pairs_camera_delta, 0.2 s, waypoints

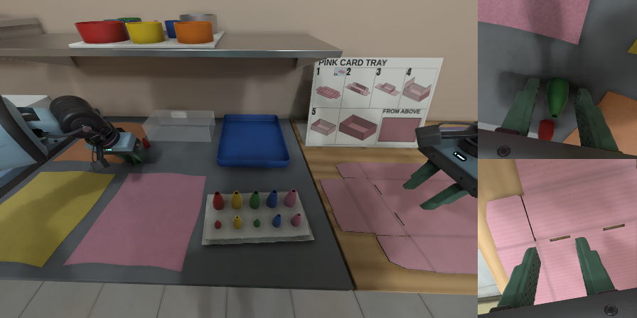R 375 72 328, -1 71 70, 2 -70 71, 38. L -348 -1 534, 1 43 90, -100 0 1, 38. Base. Head 2 44. Camera 392, 0 -72 -70

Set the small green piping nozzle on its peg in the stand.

R: position x=+0 y=+0 z=+0 | L: position x=-1 y=+0 z=+0 rotation rx=+0.0 ry=+0.0 rz=+0.1 grip=-5
